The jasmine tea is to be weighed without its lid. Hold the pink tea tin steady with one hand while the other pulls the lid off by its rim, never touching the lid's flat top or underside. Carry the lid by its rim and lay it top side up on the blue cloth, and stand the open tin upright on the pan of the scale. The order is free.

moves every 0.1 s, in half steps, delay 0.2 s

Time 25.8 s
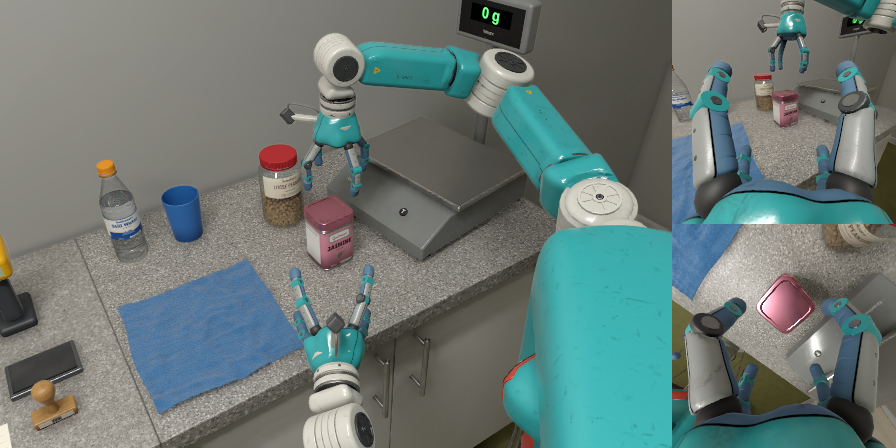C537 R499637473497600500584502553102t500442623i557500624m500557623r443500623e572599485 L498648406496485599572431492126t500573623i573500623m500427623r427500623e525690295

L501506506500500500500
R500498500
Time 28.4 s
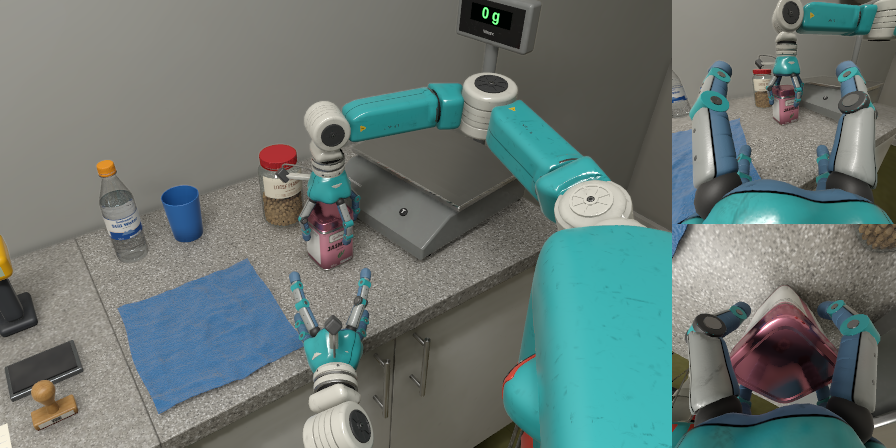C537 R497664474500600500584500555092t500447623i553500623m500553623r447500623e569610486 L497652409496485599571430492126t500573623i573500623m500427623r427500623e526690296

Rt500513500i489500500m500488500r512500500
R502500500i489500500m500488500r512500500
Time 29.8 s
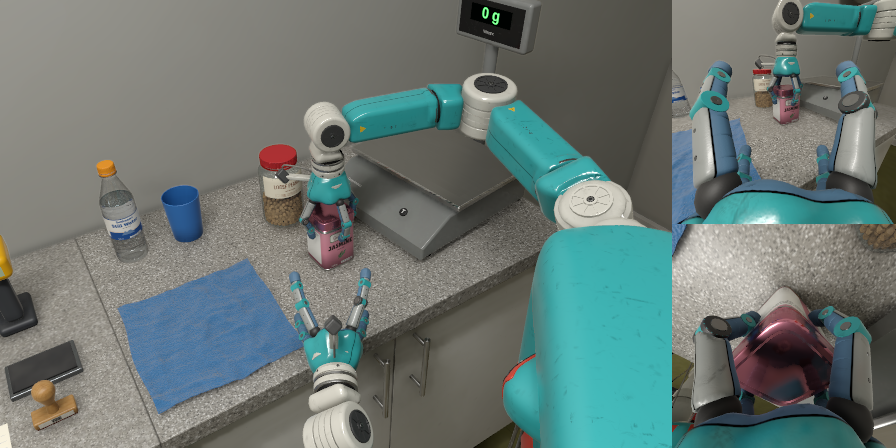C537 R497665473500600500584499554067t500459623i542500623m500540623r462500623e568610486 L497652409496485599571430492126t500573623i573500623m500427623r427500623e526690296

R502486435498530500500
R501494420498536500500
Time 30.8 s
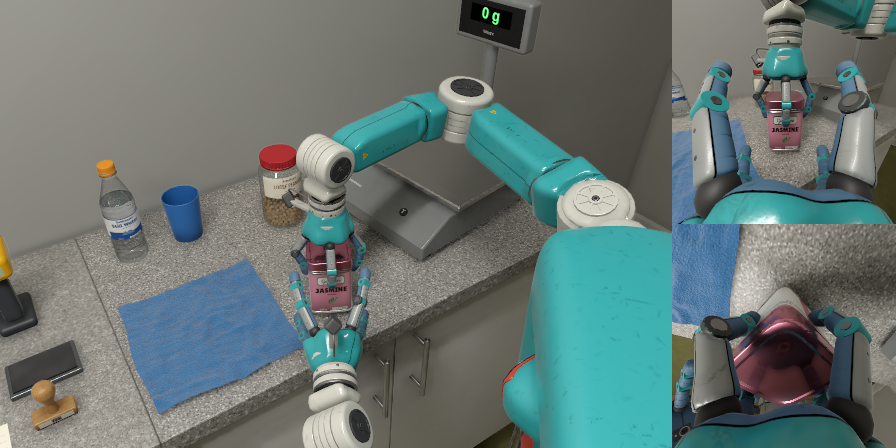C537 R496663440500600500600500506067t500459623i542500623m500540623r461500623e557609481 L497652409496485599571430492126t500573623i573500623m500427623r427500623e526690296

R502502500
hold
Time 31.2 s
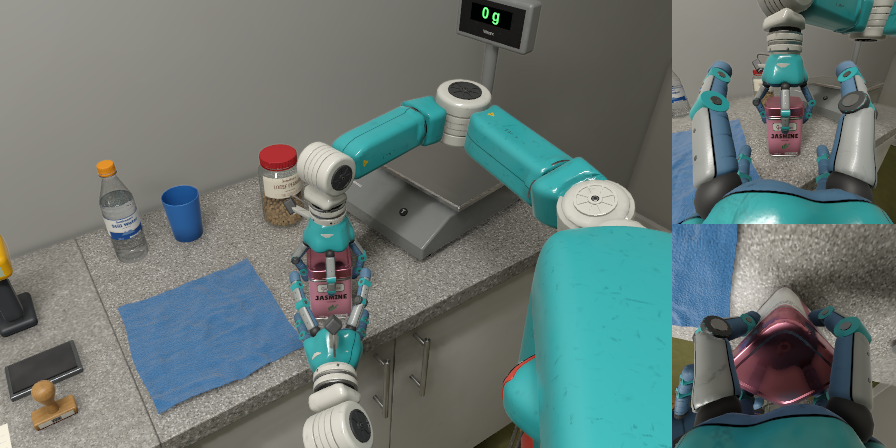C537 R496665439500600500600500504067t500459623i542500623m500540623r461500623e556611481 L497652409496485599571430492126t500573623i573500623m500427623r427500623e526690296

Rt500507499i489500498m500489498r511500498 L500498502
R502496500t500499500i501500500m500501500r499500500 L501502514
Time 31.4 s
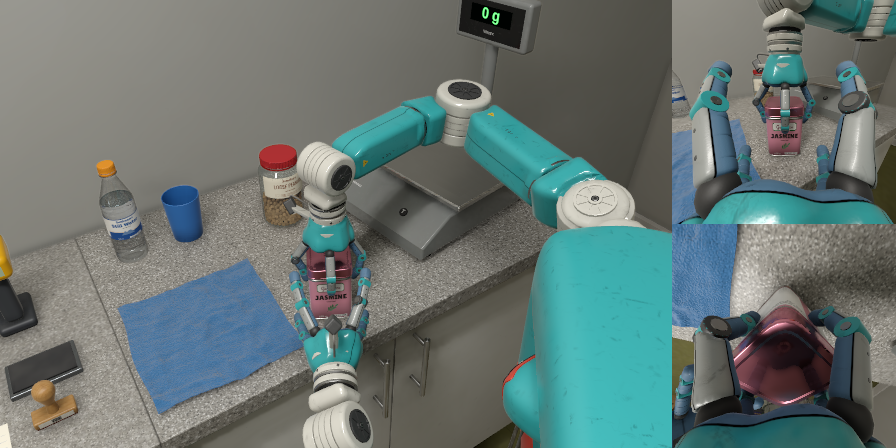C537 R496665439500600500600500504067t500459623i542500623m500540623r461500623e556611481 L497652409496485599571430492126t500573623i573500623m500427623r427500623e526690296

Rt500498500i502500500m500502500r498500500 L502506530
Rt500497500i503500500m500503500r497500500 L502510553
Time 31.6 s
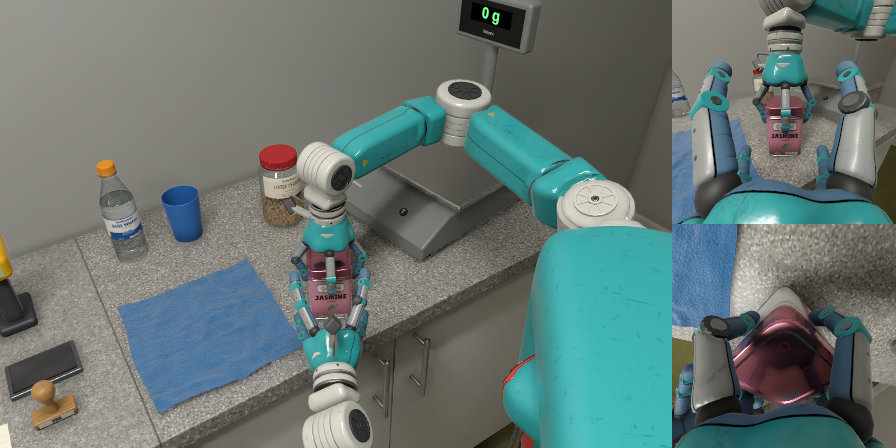C537 R496665439500600500600500504069t500458623i543500623m500540623r461500623e556611481 L497652409496485599571430492126t500573623i573500623m500427623r427500623e526690296

R502492500t500497500i504500500m500503500r497500500 L502512567e479470539
R502486500t500488500i512500500m500512500r487500500 L502510567e468462535
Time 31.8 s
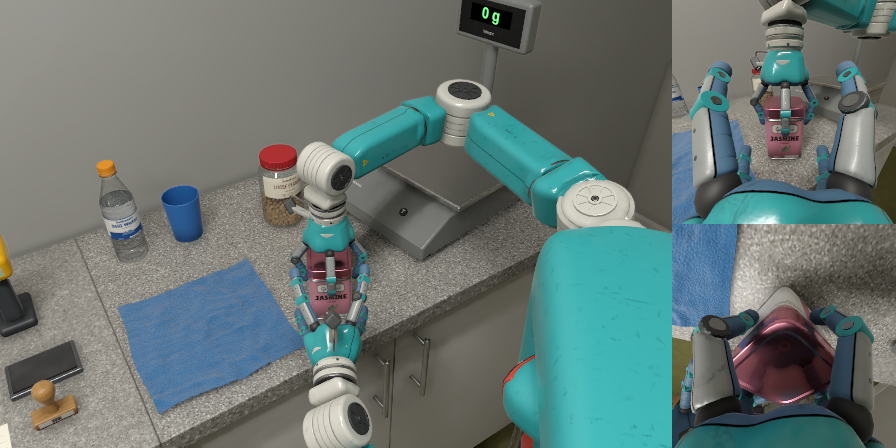C537 R496665439500600500600500504072t500457623i544500623m500542623r459500623e556611481 L497653413496484599571430492126t500573623i573500623m500427623r427500623e525689298

R500478500t500487500i513500500m500515500r484500500 L500506555e469464530
R500468498i510500500 L499502547e471466528
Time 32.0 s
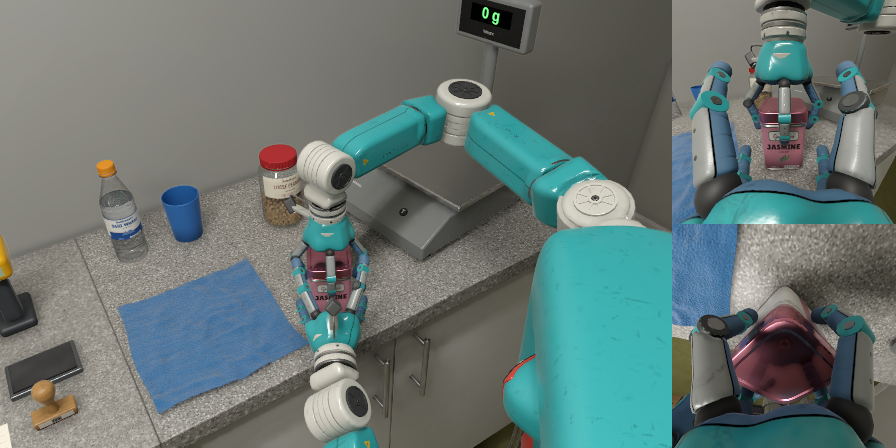C537 R496664439500600500600500504076t500455623i546500623m500544623r457500623e556610481 L497655421497484599571430491126t500573623i573500623m500427623r427500623e523686303

R502462500t500495500 L500498541e474468525
R502466500 L502496534e478470523
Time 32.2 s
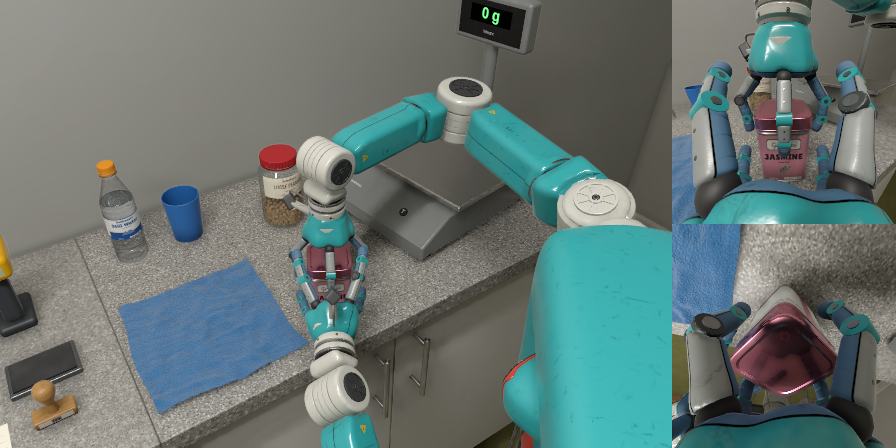C537 R496661439500600500600500504098t500444623i556500623m500555623r445500623e556609481 L497656428496484599571430492126t500573623i573500623m500427623r427500623e518680308

R502476500r499500500 L501496526e481472518
R502486500 L499498515e488482510
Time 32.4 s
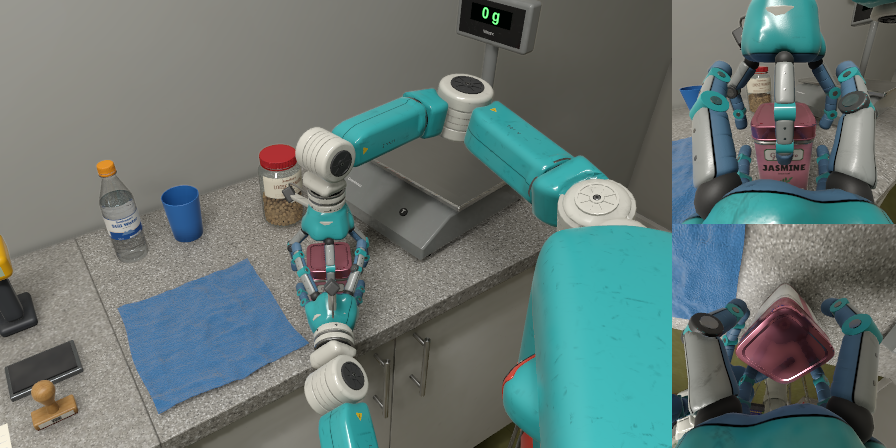C537 R496658439500600500600500504101t500443623i557500623m500557623r443500623e556608481 L497655431496484599571430492126t500573623i573500623m500427623r427500623e516678309

hold
L502498500
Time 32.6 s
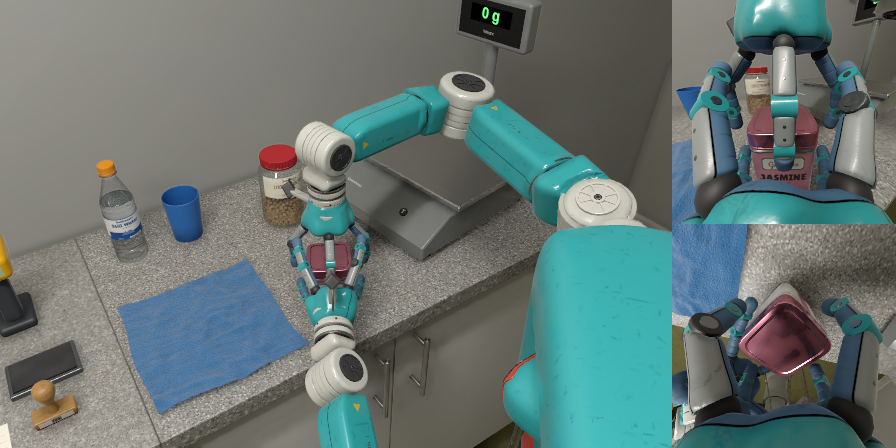C537 R496656439500600500600500504102t500442623i558500623m500558623r442500623e556607480 L497655434496484599571430492126t500573623i573500623m500427623r427500623e514675311

hold
Lt500496500i496500500m500504500r504500500
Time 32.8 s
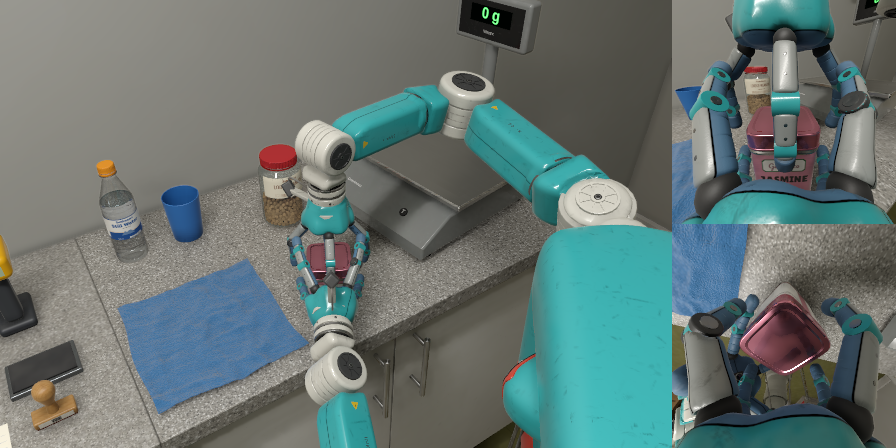C537 R496656439500600500600500504102t500442623i558500623m500558623r442500623e556607480 L497656434496484599571430492126t500573623i573500623m500427623r427500623e514674312

L502498502t500488500i488500500m500512500r512500500
L501498504t500488500i488500500m500512500r512500500e496496503
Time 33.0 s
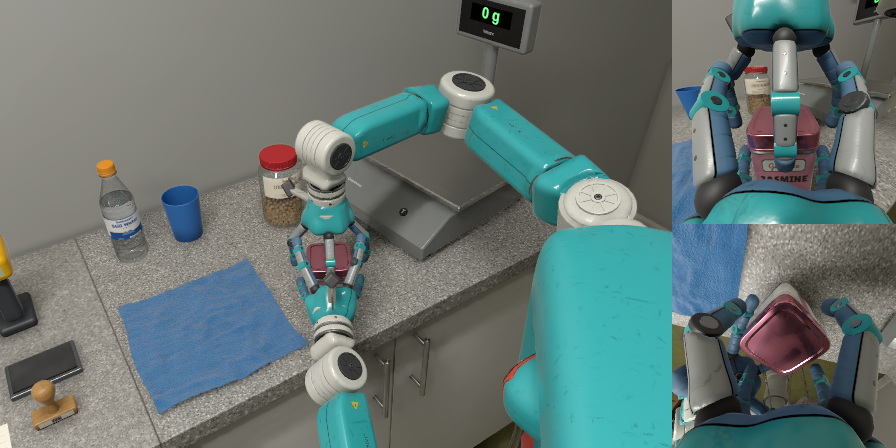C537 R496656439500600500600500504102t500442623i558500623m500558623r442500623e556607480 L497656434496484599571430492126t500573623i573500623m500427623r427500623e514674312

L501498504t500490500i489500500m500511500r511500500
L501498504t500493500i489500500m500511500r511500500
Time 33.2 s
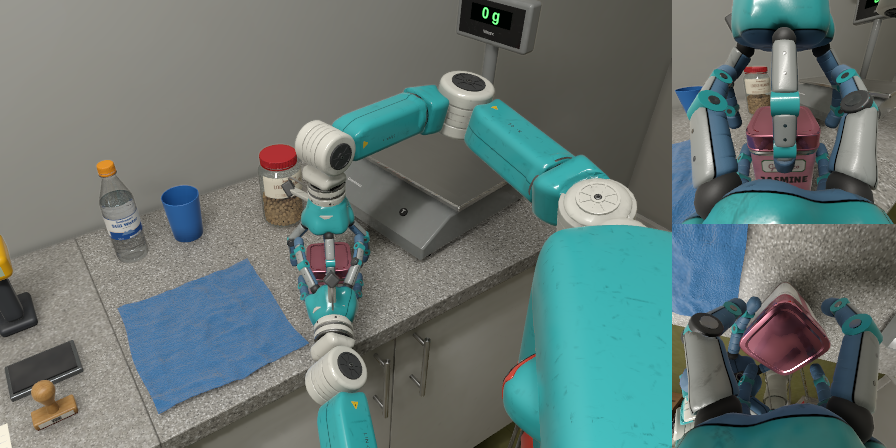C537 R496656439500600500600500504102t500442623i558500623m500558623r442500623e556607480 L497656434496484599571430492117t500565624i565500624m500435624r435500624e514674312

L502496502t500495500i496500500m500504500r499500500
Lt500495500i496500500m500498500
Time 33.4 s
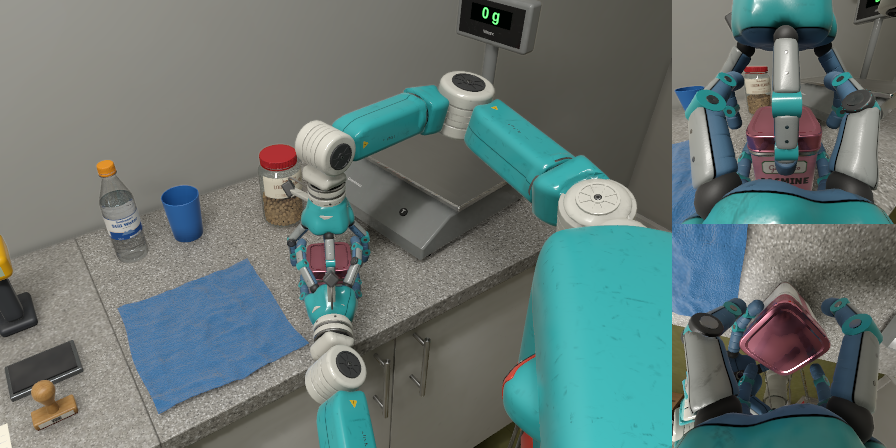C537 R496656439500600500600500504102t500442623i558500623m500558623r442500623e556607480 L496656435496485599571430492106t500559623i559500623m500440623r440500623e513673312

Li501500500m500501500r501500500
Lt500504500i494500500m500507501r508500501
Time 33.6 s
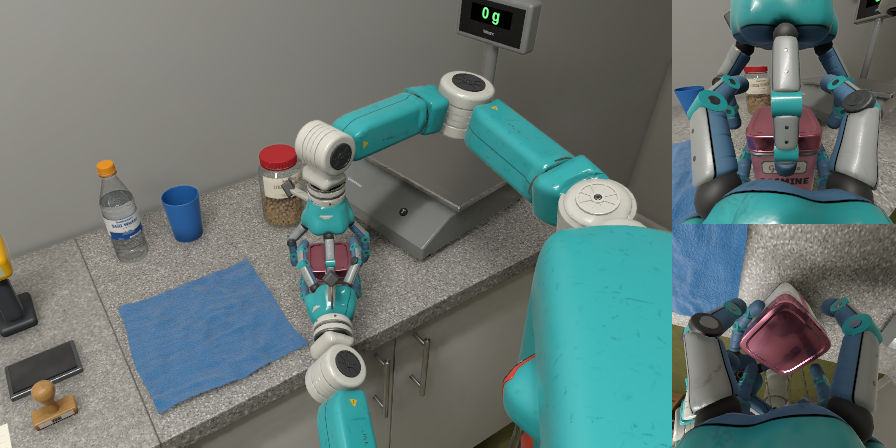C537 R496656439500600500600500504102t500442623i558500623m500558623r442500623e556607480 L496656435496485599571430492101t500556624i555500624m500441623r440500623e514673313

Lt500500501i488500500m500514501r515500501
Lt500496501i483500499m500519500r520500500
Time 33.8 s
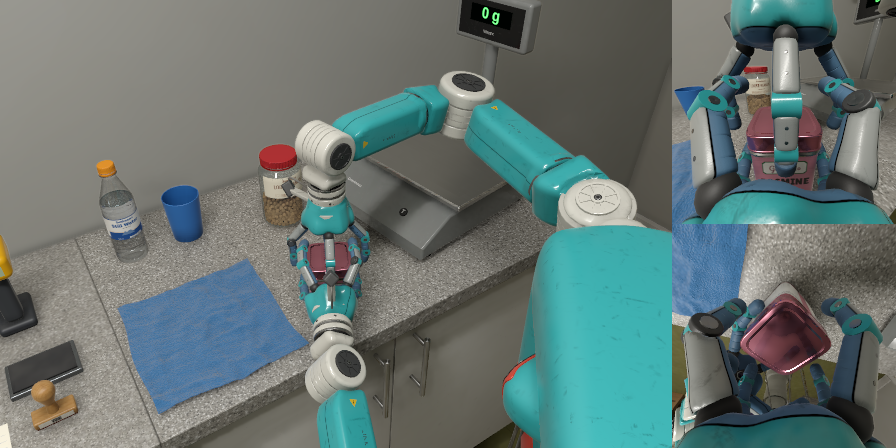C537 R496656439500600500600500504102t500442623i558500623m500558623r442500623e556607480 L496656435496485599571430492100t500554624i555500624m500440623r439500623e513673313

hold
Li492500500
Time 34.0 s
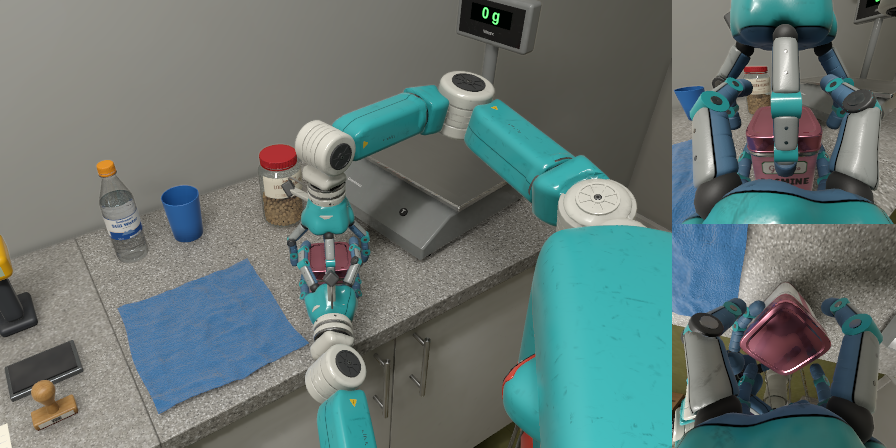C537 R496656439500600500600500504102t500442623i558500623m500558623r442500623e556607480 L496656435496485599571430492101t500556624i548500624m500442623r441500623e513673313

Rt500502500i499500500m500499500r501500500 Lt500498500
R502498500t500510500i491500500m500490500r509500500
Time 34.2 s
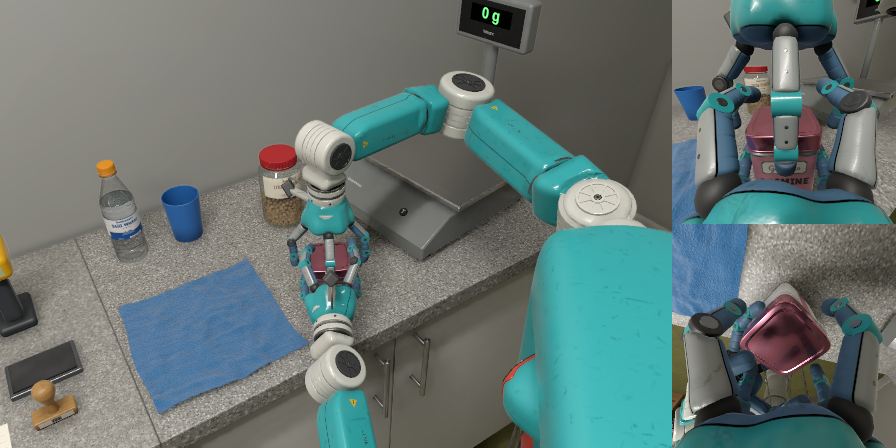C537 R496656439500600500600500504102t500442623i558500623m500558623r442500623e556607480 L496656435496485599571430492096t500552625i540500623m500442623r442500623e513673312

R502500500t500512500i488500500m500488500r512500500 Lm500518501r517500501
Rt500510500i488500500m500488500r512500500 Lt500505499i514500500m500507500r506500500
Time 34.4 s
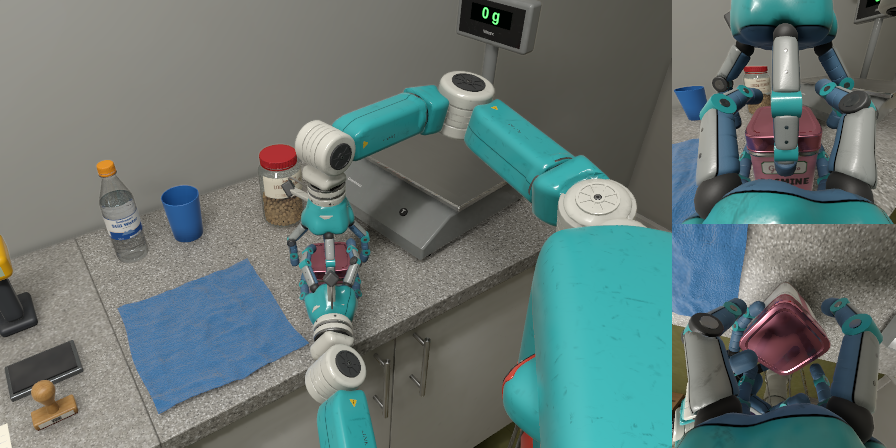C537 R496656439500600500600500504101t500443623i557500623m500557623r442500623e556607480 L496656435496485599571430492095t500551625i538500623m500442623r442500623e513673312

R502500502t500506500i488500500m500488500r512500500 Lt500501499m500508500r508500500
Rt500494500i496500500m500493500r508500500 Lm500509500r509500500
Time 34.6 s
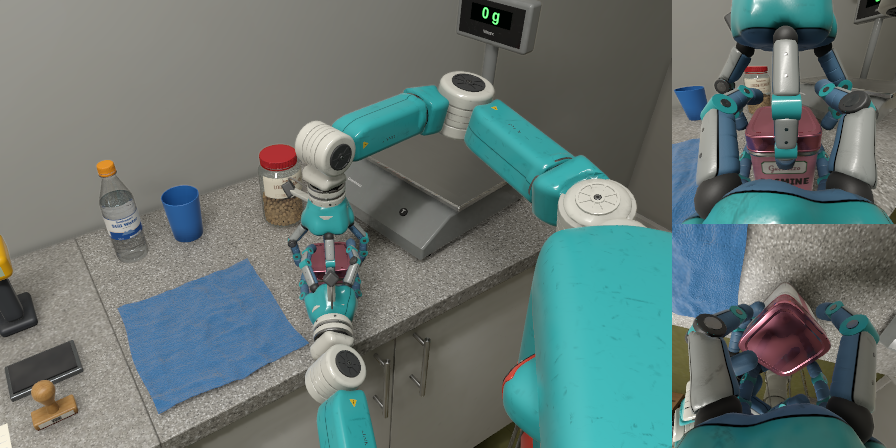C537 R496656439500600500600500504082t500453623i548500623m500548623r452500623e556607480 L496656435496485599571430492095t500551624i539500624m500442623r442500623e513673312

Rt500507500i480500497m500480497r519500497 Lm500511500r511500500
Rt500522496i462500488m500463488r537500488 Lm500512500r512500500
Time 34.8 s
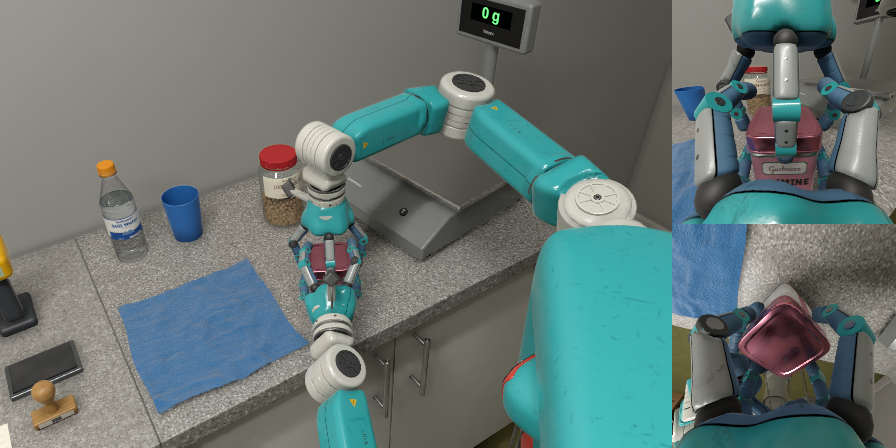C537 R496656439500600500600500504079t500452623i546500623m500545623r455500623e556607480 L496656435496485599571430492097t500552624i550500624m500442623r441500623e513673312

Rt500533491i451500478m500452478r548500478 Lm500513500r513500500
Lm500515501r514500500
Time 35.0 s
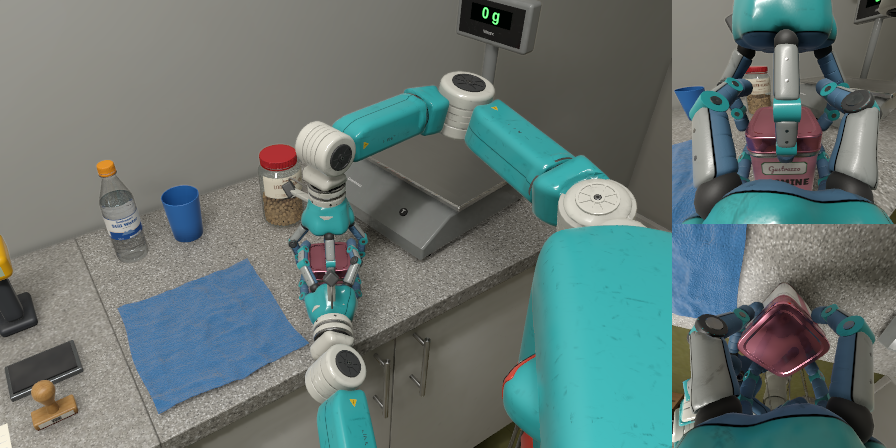C537 R496656439500600500600500504077t500453623i545500623m500544623r455500623e556607480 L496656435496485599571430492096t500551624i551500623m500442622r442500623e513673312

Rt500530492r547500479 Lm500516501r516500500
Lm500517501r517500500
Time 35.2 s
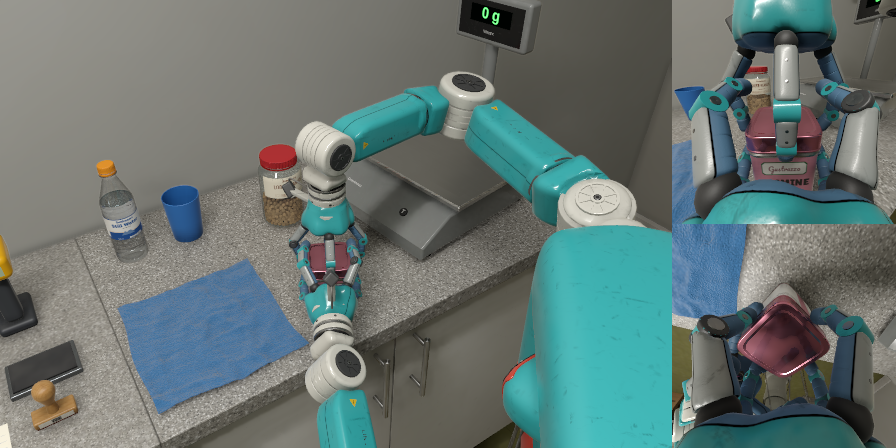C537 R496656439500600499600500504075t500455623i544500623m500543623r456500623e556607480 L496656435496485599571430492096t500551623i552500623m500442622r442500622e513673313

Rt500529492 Lm500518500r518500500
Lm500519500r519500500
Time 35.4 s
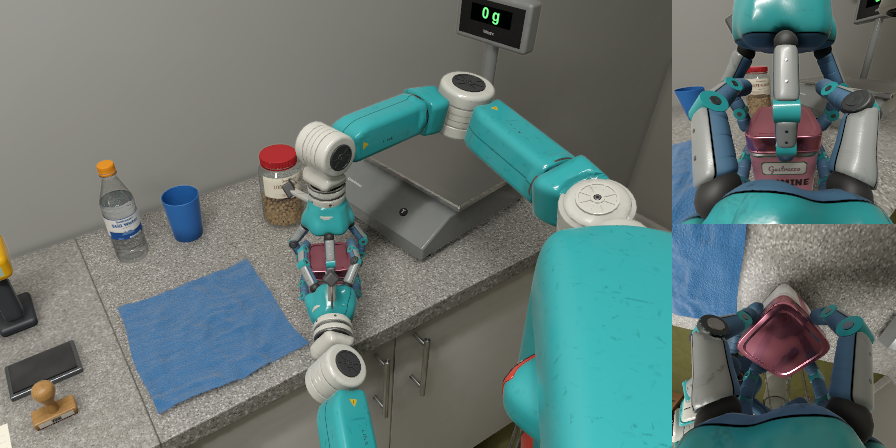C537 R496656439500600499600500504075t500455623i544500623m500543623r456500623e556607480 L496656435496485599571430492096t500551623i552500623m500442622r442500622e514673313

R502494500 Lm500521500r520500500
R502490500 Lm500522500r521500500
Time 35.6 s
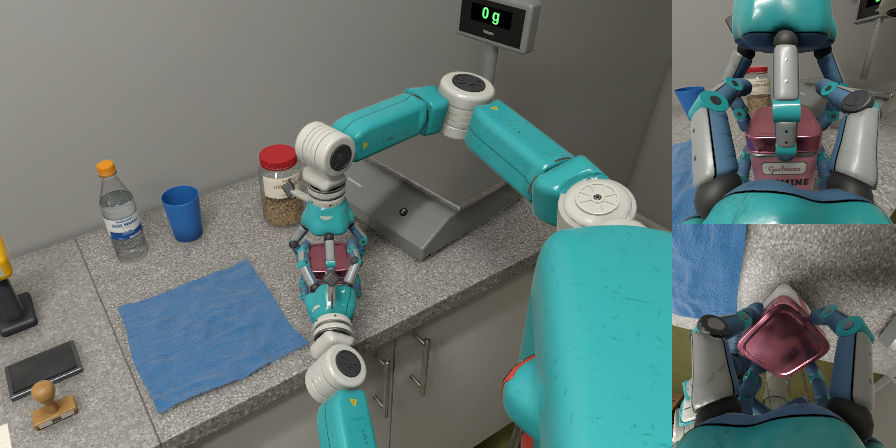C537 R496656439500600499600500504075t500455623i544500623m500543623r456500623e556607480 L496656435496484599571430492096t500551623i552500623m500442622r443500622e514673313

R502484500 Lm500523500r522500500
R502480500 Lm500524500r523500500
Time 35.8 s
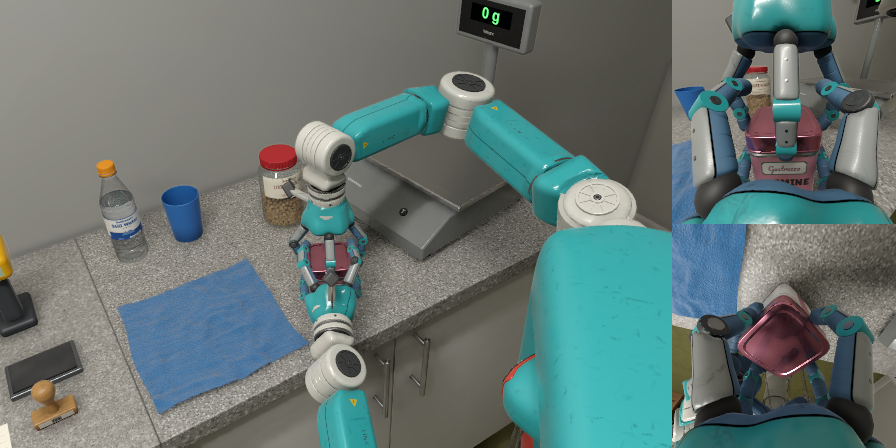C537 R496656439500600499600500504075t500455623i544500623m500543623r456500623e556607480 L496656435496484599571430492095t500551623i552500623m500442622r443500622e514673313

R502476498 Lr524500500
R502472498 Lm500525499r525500499
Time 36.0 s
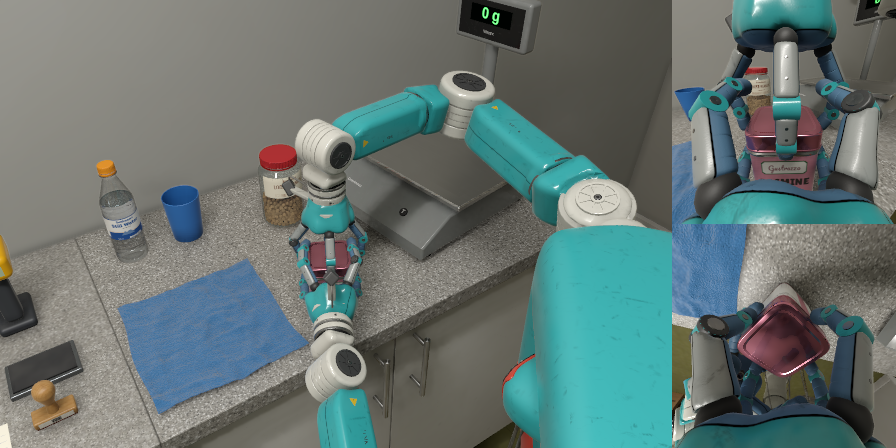C537 R496655439500600500600500504075t500455623i544500623m500543623r456500623e556607480 L497655435496484599571430491095t500551623i552500623m500443622r443500622e513673313

R502480500502500500500 Lm500527499r526500499
R502488500 Lr527500499
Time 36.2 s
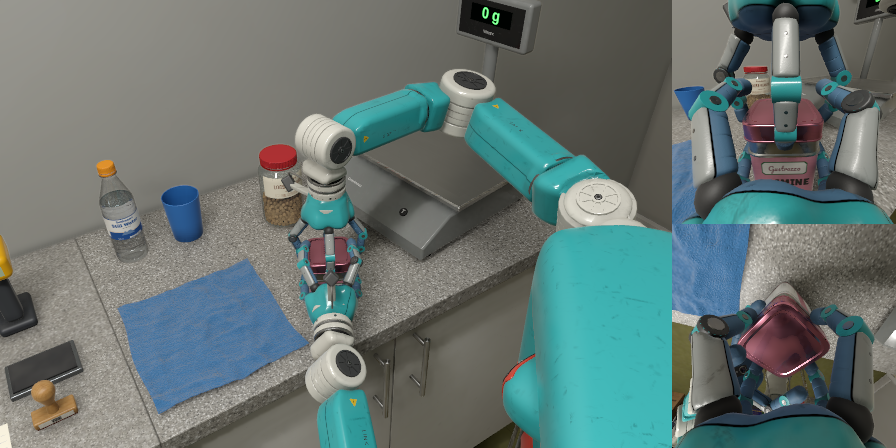C537 R496652439500600499600500504075t500455623i544500623m500543623r456500623e556605480 L497656435496485599571430492095t500551623i552500623m500443622r443500622e514673312

R502492500 Lm500529499r528500499
Lm500529498r529500498
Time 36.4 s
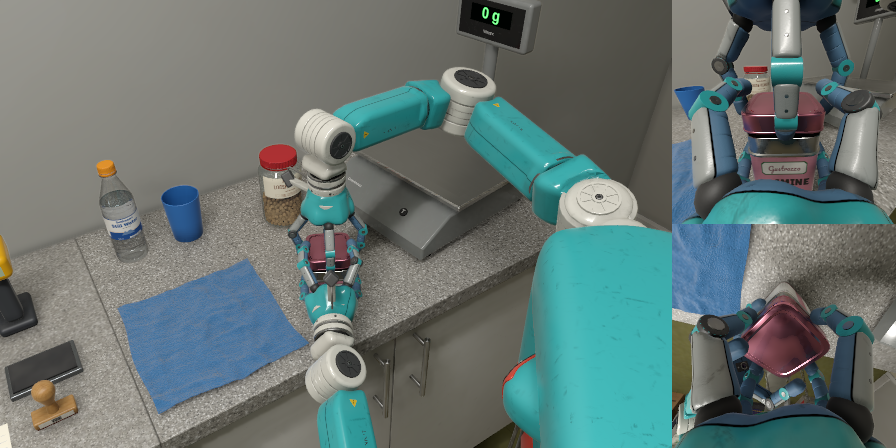C537 R496651439500600500600500504075t500455623i544500623m500543623r456500623e556605480 L497656435496485599571430492095t500551623i552500623m500443623r443500622e513673312

Lm500530498r530500498
Lm500531498r531500498
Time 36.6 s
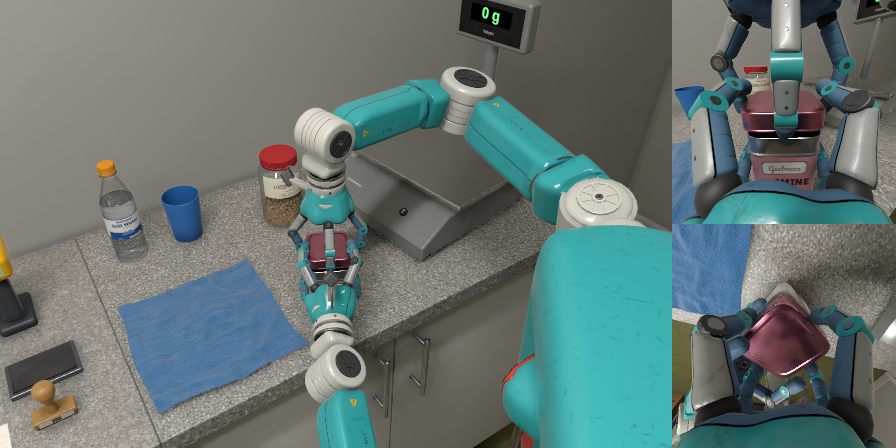C537 R496650439500600500600500504075t500455623i544500623m500543623r456500623e556605480 L496656435496485599571430492095t500551623i552500623m500443623r443500622e513673312

Lm500532497r532500497
Lm500533497r533500497
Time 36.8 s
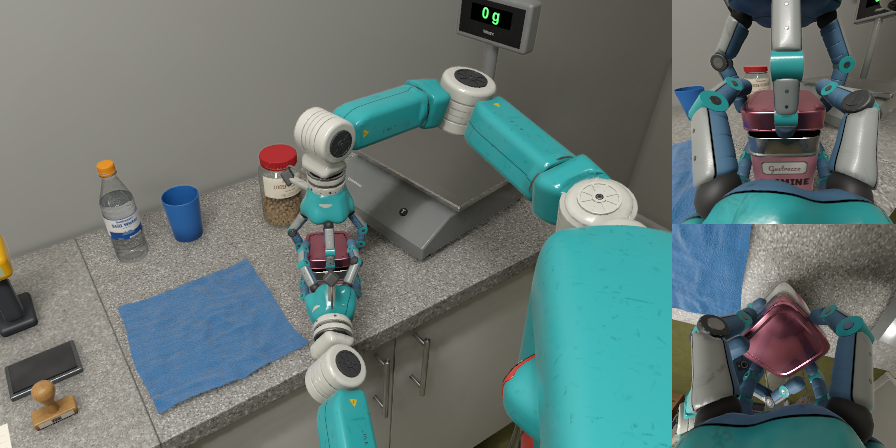C537 R496650439500600500600500504075t500455623i544500623m500543623r456500623e556605480 L496656435496485599571430492095t500551623i552500623m500443623r443500622e513673312

Ri452501479r547501479 Lm500534497r534500497
Ri452501479r547501479 Lm500534497r535500497
R502498500i452501479r547501479 Lm500535496r536500496
Ri452501479r547501479 Lm500536496r537500496
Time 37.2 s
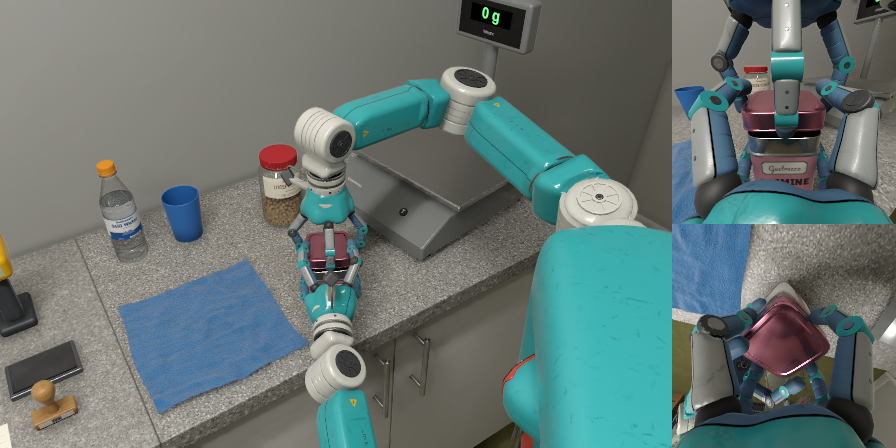C537 R496651439500600500600500504075t500455623i544500623m500543623r456500623e556605480 L496656435496485599571430492094t500551623i552500623m500443623r443500622e513673312

Ri452502479r547502479 Lm500537495r538500495
Ri452502479r547502479
R502498502i452502479r547502479 Lt500508500i508500500m500532498r533500498
R503498516i452502479r547502479 L502496498t500516500i516500500m500523504r525500504
R500496533i452502479r547502479 Lt500517500i519500500m500517507r518500507
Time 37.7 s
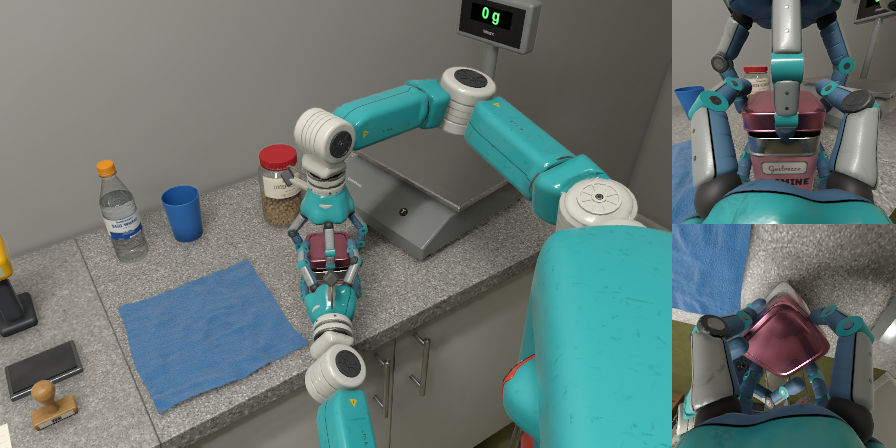C537 R496651439500600500600500504075t500455623i544500623m500543623r456500623e556605480 L496656435496485599571430492094t500551623i552500623m500443623r443500622e513673312

R498494551i452502479r547502479 L504496497m500515507r516500507
R490494563i452502479r547502479 L503496495t500507499m500513505r513500505
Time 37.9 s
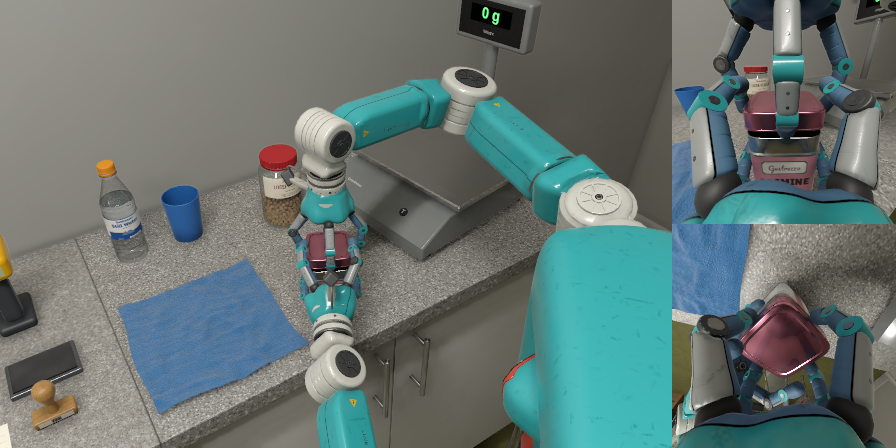C537 R496651441500600500600500504075t500455623i544500623m500543623r456500623e557605480 L496656435496485599571430492102t500558624i558500624m500443623r443500623e513673312

R463496564i452502479r547502479 Lm500510503r510500503
R434496557i452502479r547502479 L502498498m500507502r508500502
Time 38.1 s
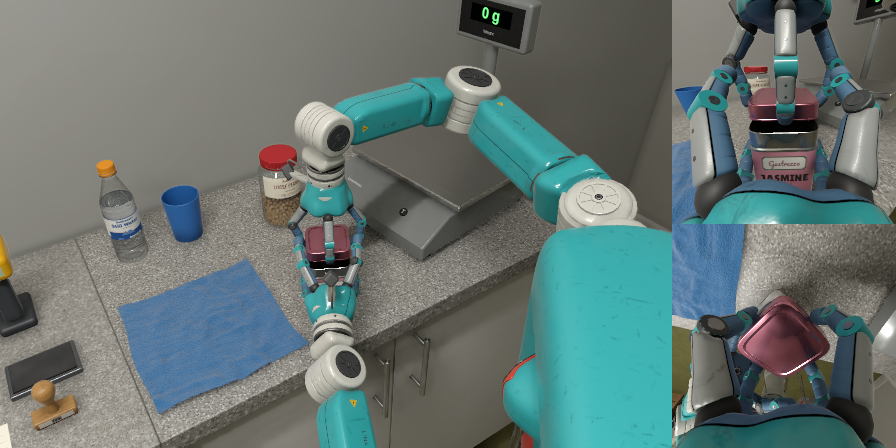C537 R496650448500600500600500504075t500455623i544500623m500543623r456500623e560605482 L497656435496484599571430492114t500569624i571500623m500442628r442500628e513673312

R414498549i452502479r547502479 Lm500505501r506500501
R407502536i452502479r547502479 L501498496m500503500r503500500
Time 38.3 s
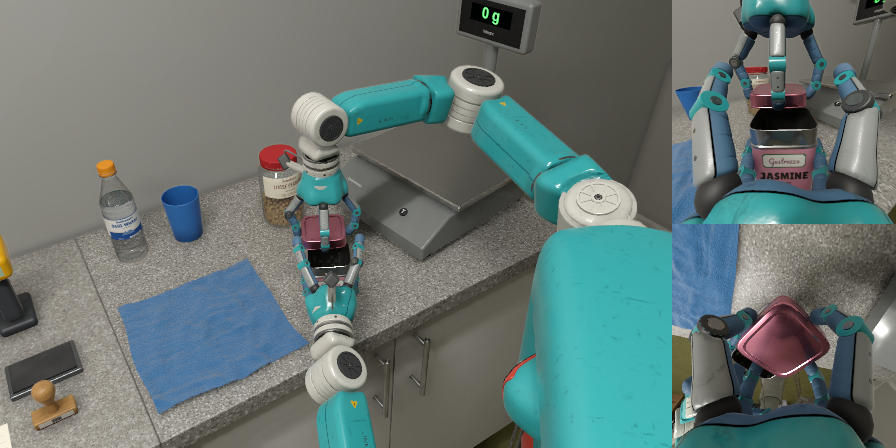C537 R493650453500600500600500504075t500455623i544500623m500543623r456500623e559605482 L497655434496484599571430492116t500571623i572500623m500441628r441500628e513673312

R408514507i452502479r547502479 Lm500501500r501500500
R416526475i452502479r547502479 L501496496m500498499r498500499
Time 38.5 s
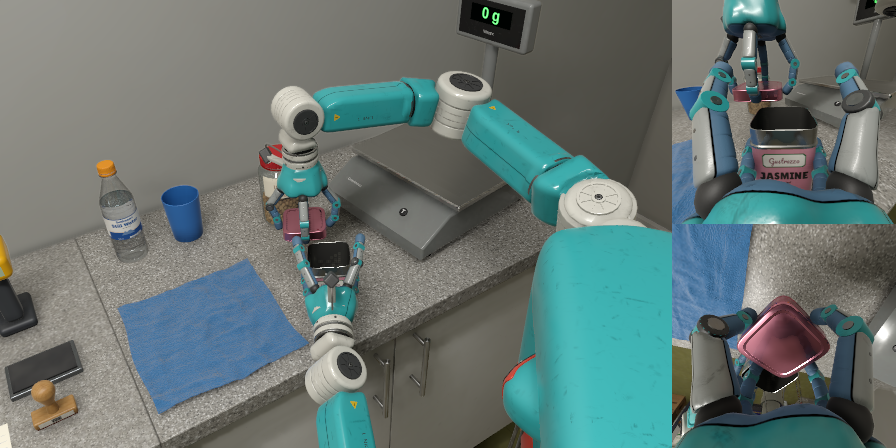C537 R483650459501600500600499504075t500455623i544500623m500543623r456500623e553607478 L496656434496484599571430492118t500572623i572500623m500440628r441500628e513673312

R437536445i452502479r547502479 Lm500496499r496500499
R455540423i452502479r547502479 L503496495m500495498r495500498e508506499
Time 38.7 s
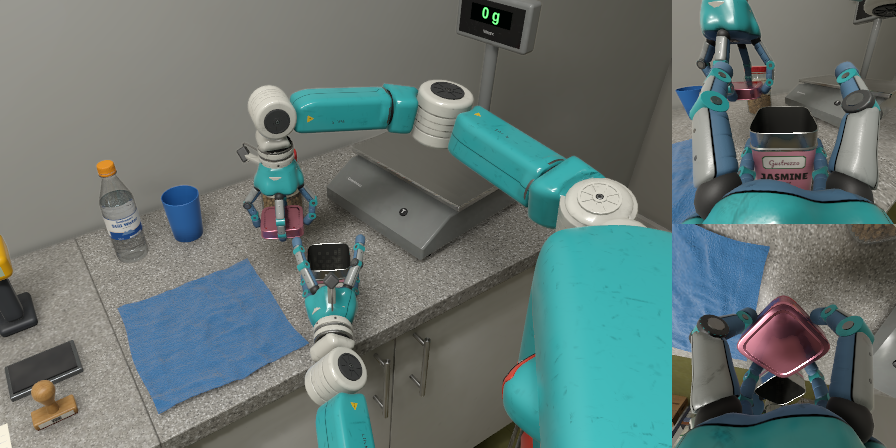C537 R473652460501600499600499504075t500455623i544500623m500543623r456500623e544608473 L497656434496485599571430492119t500572623i572500623m500440628r440500628e512673311

R467542413i452502479r547502479 L504496491m500492497r493500497e511512496
R471544410500500502500i452503479r547503479 L503496485m500492497r492500497e511516492
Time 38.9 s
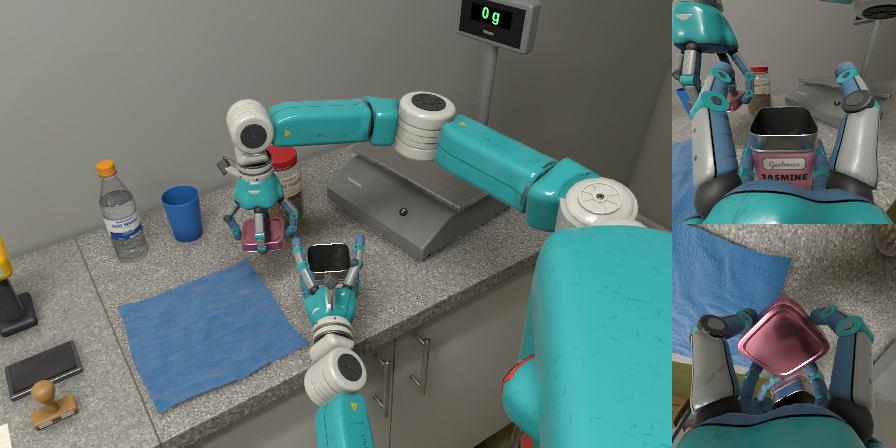C537 R465658453501600500600499504075t500455623i544500623m500543623r456500623e534612465 L496656433496484599571430492121t500572623i572500623m500438627r438500627e513674311

R471544410i452503479r547503479 L501496475m500493497r493500497e508520480
R472544416i452503479r547503479 L503492461
